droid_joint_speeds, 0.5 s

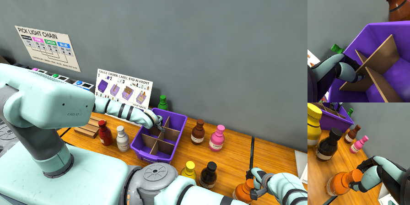R joints 71 127 -114 113 149 -21 -53, 266 -541 160, 0 0 -100, 98 22 0, 29, tips 13 16 104, 19 58 106, 4 56 105. L joints 81 11 -89 75 62 -81 115, 500 -99 92, 6 0 -100, -99 9 -6, 0, tips 13 -33 105, 19 -45 105, 4 -46 105. Torso joints 387. Base. Camera -141 -296 854, 72 25 -65, 30 -95 -3

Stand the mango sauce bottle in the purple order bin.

[0.00, 0.00, 0.00, 0.00, 0.00, 0.00, 0.00, 0.83, 0.000, 0.000, 0.000, 0.000, 0.000, 0.000, 0.000, 0.000, 0.000, -0.01, -0.01, -0.01, -0.01, -0.01, 0.01, 0.00, 1.00, 0.000, 0.000, 0.000, 0.000, 0.000, 0.000, 0.000, 0.000, 0.000, 0.000, 0.000, 0.000, 0.000]
